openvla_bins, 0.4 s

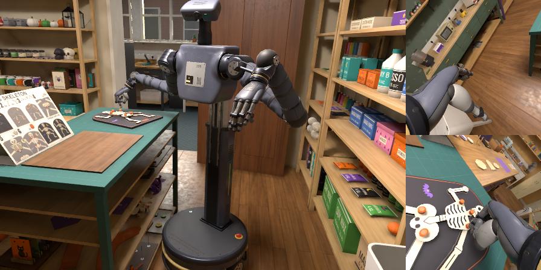R -563 -200 1979, -2 95 31, -95 7 -29, 0, tips 21 44 80, 17 48 125, 6 44 74, -10 40 66, -22 38 60. L 129 -38 932, -3 95 32, 64 -23 74, 96, tips 15 12 123, 21 -106 124, 4 -106 125, -13 -107 122, -28 -104 102. Base. Camera 1382, 3 -95 -32

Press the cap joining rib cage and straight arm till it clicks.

121 133 135 128 128 128 0 128 128 128 128 128 128 128 128 128 128 128 128 128 128 128 128 128 128 128 128 128 255 128 128 128 128 128 128 128 128 128 128 128 128 128 128 128 128 128 128
